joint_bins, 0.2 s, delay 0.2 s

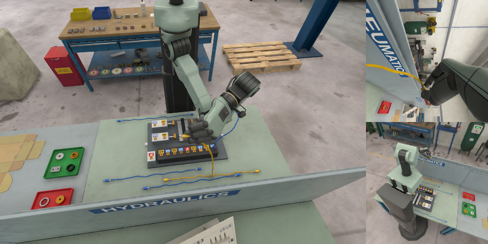R joints -35 48 116 -79 -105 -40, 593 76 542, 6 -83 -56, 96 -9 25, 0, tips 19 43 148, 22 69 150, 8 54 76, -14 52 67. Torso joints 685. Base. Camera 920 79 1033, -62 -4 -79, -5 100 -1

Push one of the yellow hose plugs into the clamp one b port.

150 132 118 128 128 138 0 128 128 128 128 128 128 128 128 128 128 128 128 128 128 128 128
